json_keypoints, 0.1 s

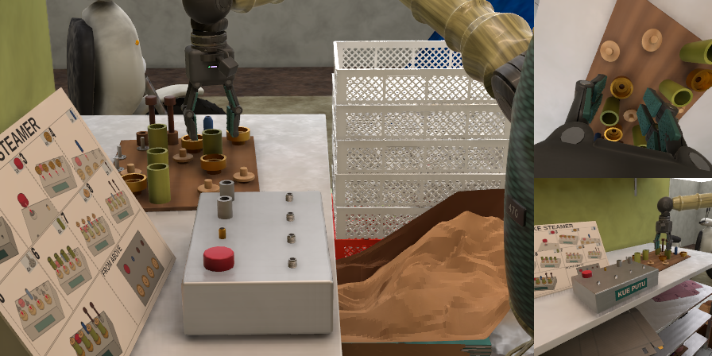R 594 -432 99, 0 1 -100, 100 9 0, 62. Camera 733 1112 581, -14 -92 -35, -99 16 -2
{"arm": {"points": [593.9, -433.2, 218.8, 553.5, -435.6, 98.7, 635.2, -428.6, 99.0]}}

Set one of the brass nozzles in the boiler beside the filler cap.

{"arm": {"points": [594.1, -437.4, 213.3, 552.9, -441.6, 93.4, 634.6, -434.2, 93.1]}}
